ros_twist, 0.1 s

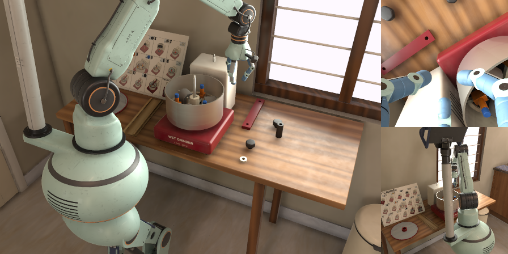R 445 -277 239, -1 0 -100, -47 88 1, 37, tips 0 -27 147, 23 13 147, -23 13 147. Base. Camera -765 -689 979, 71 36 -61, 44 -90 -2

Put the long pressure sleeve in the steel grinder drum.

twist: {linear: {x: 0.024, y: -0.188, z: -0.116}, angular: {x: 0.01, y: -0.01, z: -0.30}}
gripper: {position: 0.038}
thumb: {thumb_x: 0.000, thumb_y: 0.000, thumb_z: 0.000}
index: {index_x: 0.000, index_y: 0.000, index_z: 0.000}
middle: {middle_x: 0.000, middle_y: 0.000, middle_z: 0.000}
cmd_vel: {linear: {x: 0.000, y: 0.000}, angular: {z: 0.00}}
